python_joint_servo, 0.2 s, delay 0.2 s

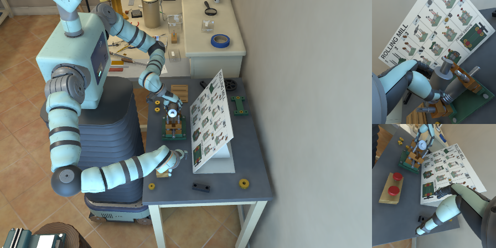R joints 18 74 -29 108 110 -59 -23, 402 -313 171, 0 0 -100, 50 87 0, 81, tips 13 -10 103, 18 88 105, 3 89 105. L joints 46 23 -70 118 60 -132 137, 358 14 146, 0 1 -100, -100 -8 0, 36, tips 12 -15 105, 18 -63 105, 3 -63 106. Torso joints 340. Base. Camera 466 -918 1113, -3 66 -75, 100 5 0
right.servo_j([0.315, 1.295, -0.506, 1.885, 1.914, -1.037, -0.400])
right.gripper.move(0.081)
right.move_thumb(0.013, -0.010, 0.103)
right.move_index(0.018, 0.088, 0.105)
right.move_middle(0.003, 0.089, 0.105)
left.servo_j([0.804, 0.407, -1.224, 2.065, 1.049, -2.305, 2.399])
left.gripper.move(0.036)
left.move_thumb(0.012, -0.015, 0.105)
left.move_index(0.018, -0.063, 0.105)
left.move_middle(0.003, -0.063, 0.106)
torso.move(0.340)
base.move(0.000, 0.000, 0.000)

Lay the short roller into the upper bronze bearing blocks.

right.servo_j([0.313, 1.297, -0.505, 1.888, 1.914, -1.036, -0.399])
right.move_index(0.018, 0.090, 0.104)
right.move_middle(0.003, 0.090, 0.105)
left.servo_j([0.788, 0.269, -1.187, 1.952, 1.257, -2.679, 2.517])
left.gripper.move(0.021)
left.move_thumb(0.016, -0.050, 0.092)
left.move_index(0.017, -0.040, 0.099)
left.move_middle(0.004, -0.049, 0.101)
